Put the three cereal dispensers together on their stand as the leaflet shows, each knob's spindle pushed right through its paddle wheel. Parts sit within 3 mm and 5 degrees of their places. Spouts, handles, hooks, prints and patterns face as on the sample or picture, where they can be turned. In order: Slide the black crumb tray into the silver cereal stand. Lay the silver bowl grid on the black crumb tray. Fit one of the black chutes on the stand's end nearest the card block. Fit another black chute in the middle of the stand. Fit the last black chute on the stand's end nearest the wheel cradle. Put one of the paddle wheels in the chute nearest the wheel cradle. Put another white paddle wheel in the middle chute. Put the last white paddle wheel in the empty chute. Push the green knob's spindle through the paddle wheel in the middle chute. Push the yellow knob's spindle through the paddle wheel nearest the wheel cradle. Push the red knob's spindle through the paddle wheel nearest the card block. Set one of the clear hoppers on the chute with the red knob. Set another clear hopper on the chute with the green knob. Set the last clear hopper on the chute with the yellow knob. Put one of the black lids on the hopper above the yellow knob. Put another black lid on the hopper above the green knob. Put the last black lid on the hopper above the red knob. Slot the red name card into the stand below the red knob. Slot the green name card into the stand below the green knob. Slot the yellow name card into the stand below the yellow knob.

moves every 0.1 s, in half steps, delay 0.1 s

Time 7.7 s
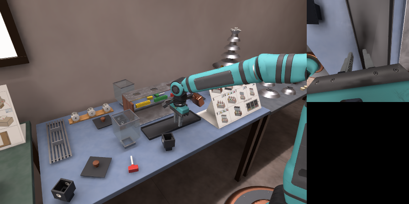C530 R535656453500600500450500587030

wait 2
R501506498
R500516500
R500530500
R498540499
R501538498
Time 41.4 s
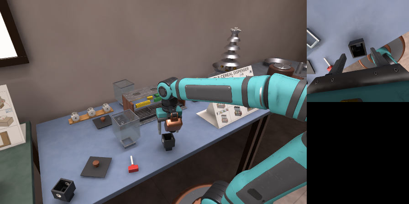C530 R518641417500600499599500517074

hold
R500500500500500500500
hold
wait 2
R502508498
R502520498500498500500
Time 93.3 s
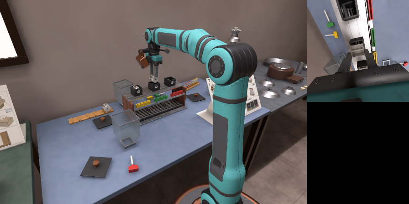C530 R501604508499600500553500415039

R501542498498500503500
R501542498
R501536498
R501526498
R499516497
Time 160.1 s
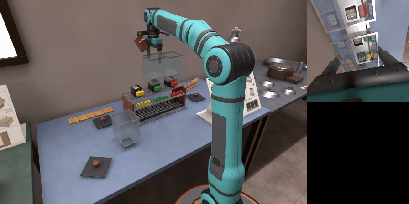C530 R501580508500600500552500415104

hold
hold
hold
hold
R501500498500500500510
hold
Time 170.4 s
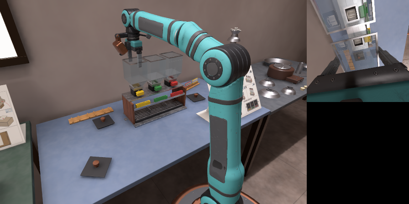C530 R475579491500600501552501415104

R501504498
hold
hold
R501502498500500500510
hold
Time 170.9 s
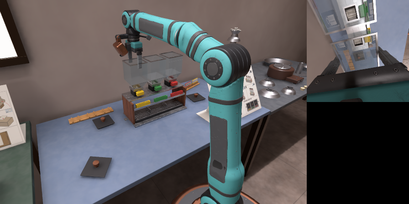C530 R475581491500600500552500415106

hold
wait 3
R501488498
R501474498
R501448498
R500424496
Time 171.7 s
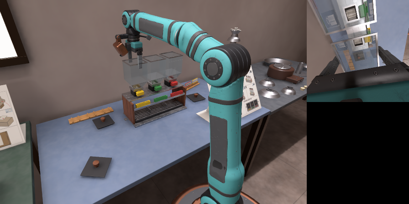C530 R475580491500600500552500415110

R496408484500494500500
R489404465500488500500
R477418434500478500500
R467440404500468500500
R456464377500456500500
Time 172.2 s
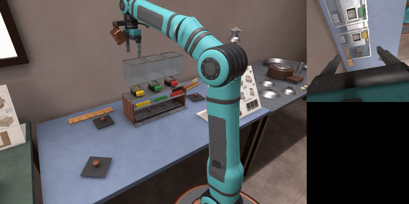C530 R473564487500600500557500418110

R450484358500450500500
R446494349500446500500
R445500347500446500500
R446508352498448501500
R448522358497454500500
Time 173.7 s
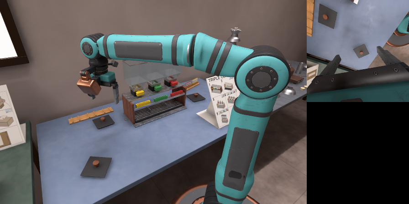C530 R447599416500600500594500465110

R473636423
R472636421
R472636421
R475634422
R476626426
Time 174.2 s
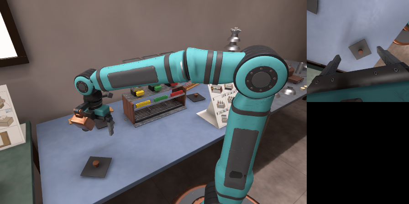C530 R441628400501600500593499465110

R479614433
R483590449
R488562464
R495534481
hold
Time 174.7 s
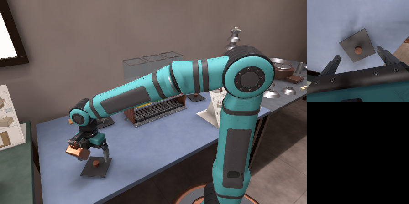C530 R436651387500600500594500465110

hold
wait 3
R503496501
R503496503
hold
hold
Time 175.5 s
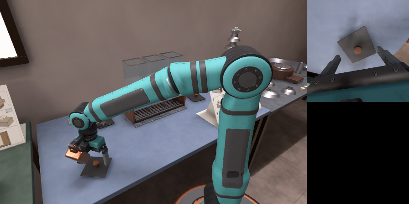C530 R436653386500600500594500465110

hold
R502498499500500500460
R502498499500500500460
R502498499500500500460
R502496499501500502467
hold
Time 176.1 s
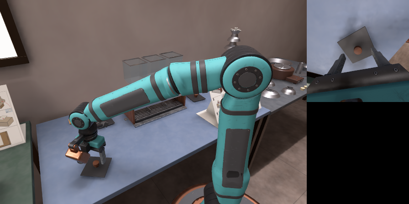C530 R436653387500600500594500465070

hold
R504500500500500500500
R503508501
R503516501
R502530499
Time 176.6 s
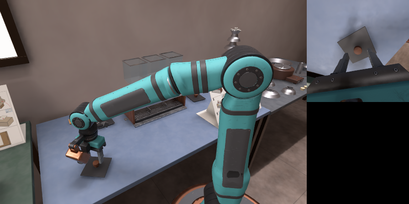C530 R436653387500600500594500465056

R502540499
R502540499
R502530499
R503516501
hold
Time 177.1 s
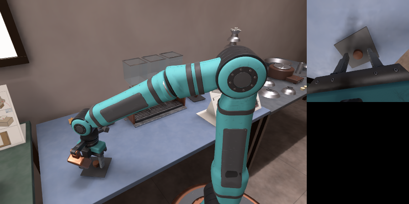C530 R436661387500600500594500465056

hold
R502498499
hold
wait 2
R503496501500500500460
R503496501500500500460
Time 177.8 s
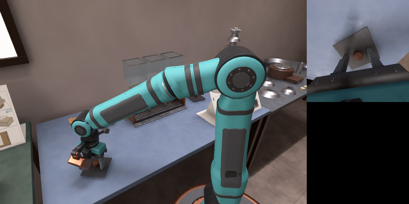C530 R436662387500600500594500465052

R503498501500500500460
R502498499
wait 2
R502496499
R503490501
R503478503
R505458509501502502500
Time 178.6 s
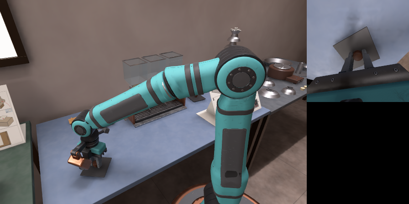C530 R436661387500600500594500465026

R510434520501504502500
R515410535500510500500
R520390552500514500500
R526376565500516500500
R529370572502518499500
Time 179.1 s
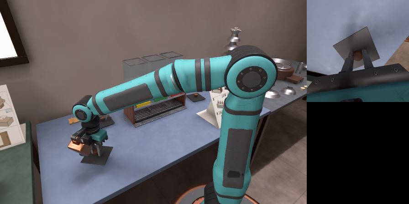C530 R438646393500600500591500459026

R530366576502518499500
R531366578502520499500
R532368578500520500500
R532366578500520500500
R531368579500520500500
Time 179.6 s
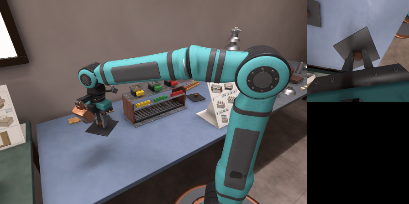C530 R444618409499600500585500447026

R531366578502520499500
R531368578502520499500
R532368578502520499500
R531368580502520499500
R532370580502520499500
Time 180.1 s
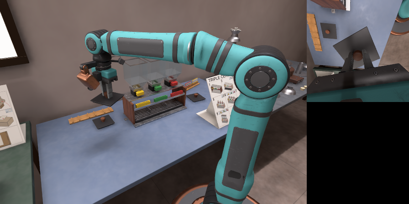C530 R450591425500600500576500436026

R534380585500522500500
R537396594500524500500
R543420607500528500500
R547440622501530499500
R551458633501532498500
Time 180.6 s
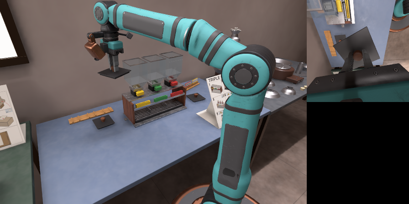C530 R457569445499600499564500423026

R554470641501534498500
R555476642501536498500
R556480642503536499500
R553484635502534501500
R547494623502532501500
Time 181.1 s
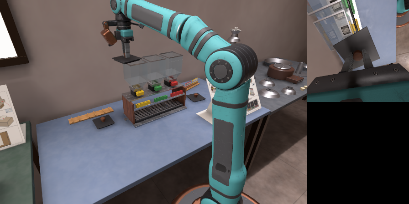C530 R468563474500600500543500410026

R539506599500526500500
R528518571501518498500
R516524539503510499500
R507522517
R502514501
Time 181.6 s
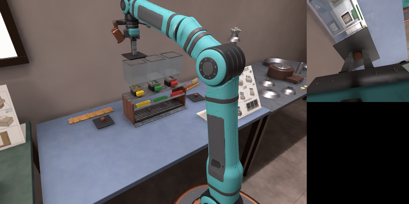C530 R475565491500600500529500404026

R501506498500500500500
hold
hold
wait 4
R499498496
hold
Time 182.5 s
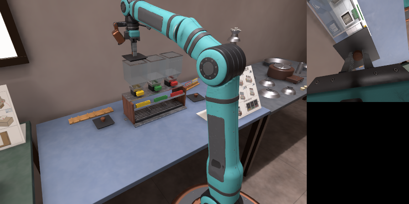C530 R475567492500600500529500404026

hold
hold
R501496496
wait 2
R499502498501500504500
R497506497502500509500
R497510497502500513500
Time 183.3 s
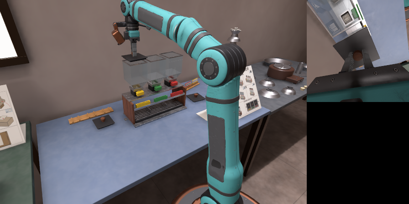C530 R474567491499600500529500404026

R499512498504500514500
R502510499
R507508498
R509504497
R509500497
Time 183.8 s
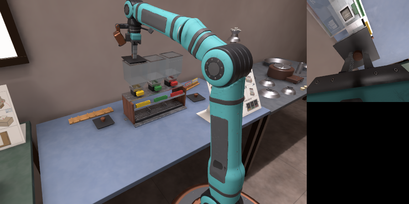C530 R474570491492600502529504404026

R507500496499500498500
R505504497498500493500
R501508498498500491500
R496510499499500489500
R496508499498500491500
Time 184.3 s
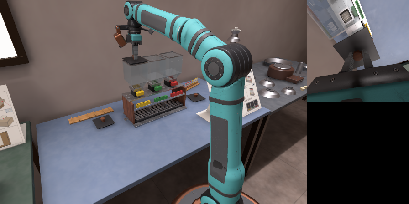C530 R475571491496600501529502404026

R496506499498500493500
R498504499
hold
hold
hold
R499500498500500500524
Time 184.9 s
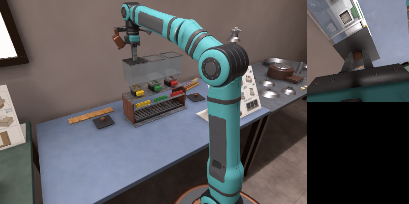C530 R475573491500600500529500404026

hold
hold
hold
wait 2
R501486498502500501506
R501472496
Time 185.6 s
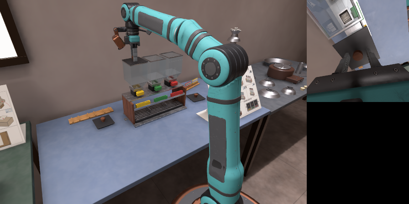C530 R474573491500600500529500404050

R498446493
R491430487500498500500
R474430475
R455450461498496499500
R431494445501494498500
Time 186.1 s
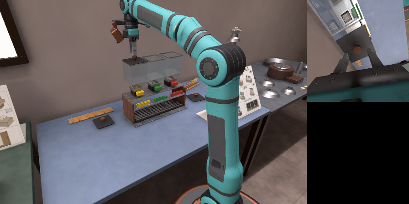C530 R473563490499600500529501404056

R414538433501490498500
R407578430501488498500
R409600431500484500500
R417618440499482502500
R426630446499478502500
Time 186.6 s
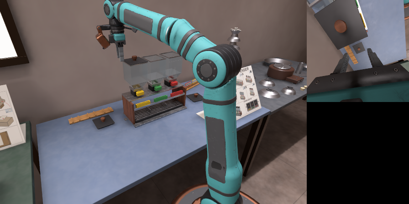C530 R456571477501600501536500407056

R433638453499476502500
R437642460499476502500
R440644472499480502500
R443646483499486502500
R446650496499492502500
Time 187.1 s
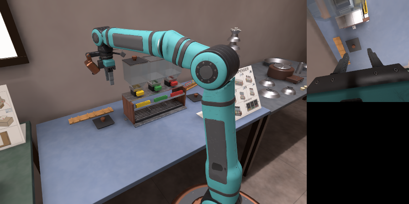C530 R441600468500600500550500414056

R447652505
R449652513
R452650517
R454642516
R458628514
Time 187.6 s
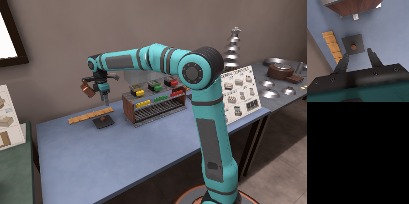C530 R430632469500600500553500415056

R468600510
R477570507
R488536504
hold
R500502500
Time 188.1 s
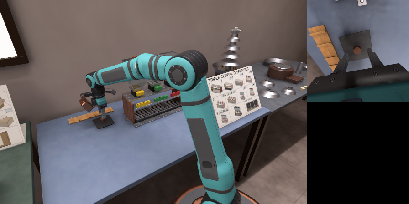C530 R423653471500600500553500415056

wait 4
R502496501
hold
hold
R502506501
R502516501
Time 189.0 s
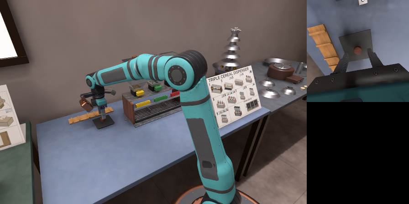C530 R423653472500600500553500415056

R502532501501498498500
R502540501
R502540501
R503530499
hold
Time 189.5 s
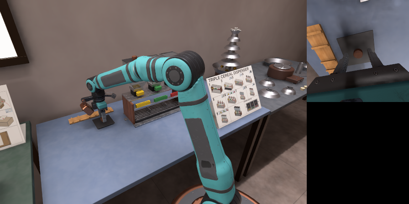C530 R423660472501600500554500416056

R503504499
hold
hold
R501498498500500500460
R501498498500500500460
R501498498500500500460
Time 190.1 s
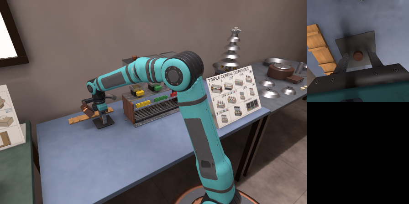C530 R423662472500600500554500416056

R502498501500500500465
hold
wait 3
R501492498
R503484499
R504464500
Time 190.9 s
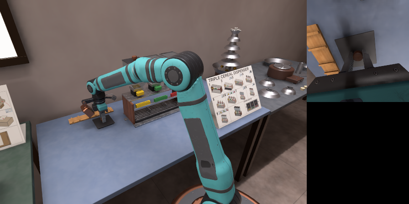C530 R423662472501600500554500416026

R508438503
R514408504
R519380507
R525360509
R528348511
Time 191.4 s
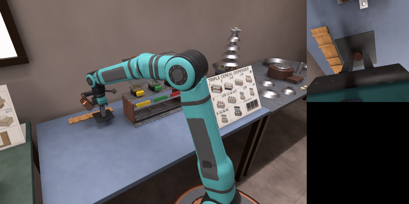C530 R425649473501600500554500416026

R532342513
R533342515
R533340515
R532340513
R532340513
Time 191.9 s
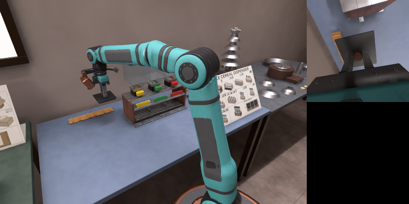C530 R431617476500600500554500416026

R532340513
R533342512
R533342512
R535344513
R538348515
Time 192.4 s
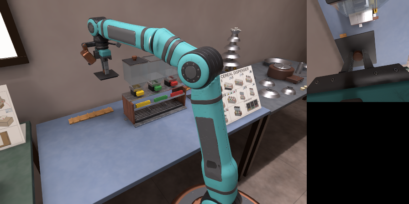C530 R437584479500600500554500416026

R550366523
R569392530
R594426542500502500500
R618456553
R636480559
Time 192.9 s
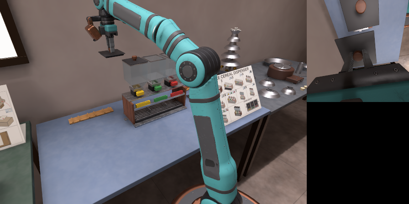C530 R448558484500600500554500416026

R645494563
R646502564
R646506564500502500500
R642516564
R635524559
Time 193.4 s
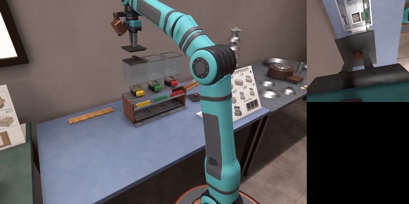C530 R477556497500600500553500415026

R615536550
R590542537
R559542523
R530538512
R512526503
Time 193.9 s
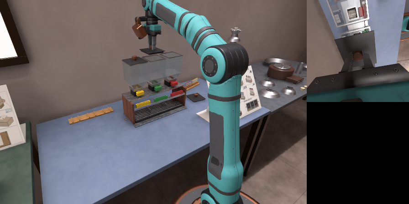C530 R500563507499600500553500415026

hold
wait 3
R499498497
hold
R498498496
hold
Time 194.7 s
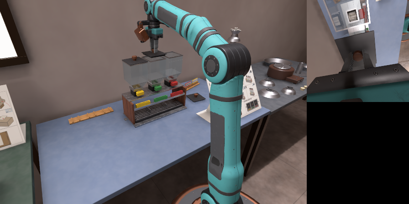C530 R502567508500600500553500415026

hold
hold
hold
R498500496501500503500
R496504495503500507500
R496510495504500509500
